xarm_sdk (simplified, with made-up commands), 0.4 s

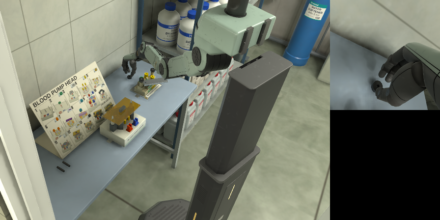R 793 -204 50, 0 0 -100, 100 4 0, 23, tips 20 35 148, 31 77 150, 9 77 150, -13 48 79. Base. Camera -482 811 1257, 50 -54 -68, -67 -74 10
arm.set_servo_cartesian([792.6, -204.3, 49.7, -179.8, 0.1, 92.1])
arm.set_gripper_position(172)
arm.move_thumb(19.8, 34.9, 148.2)
arm.move_index(31.0, 77.2, 149.6)
arm.move_middle(8.5, 77.4, 149.8)
arm.move_ring(-13.5, 48.4, 79.2)
base.move(0.0, 0.0, 0.0)

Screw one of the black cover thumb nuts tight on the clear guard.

arm.set_servo_cartesian([793.4, -204.4, 28.3, -180.0, 0.0, 83.9])
arm.set_gripper_position(286)
arm.move_thumb(19.8, 27.3, 148.2)
arm.move_index(31.0, 84.8, 149.6)
arm.move_middle(8.5, 85.1, 149.8)
arm.move_ring(-13.5, 48.9, 78.9)
base.move(-0.1, 0.0, 0.0)
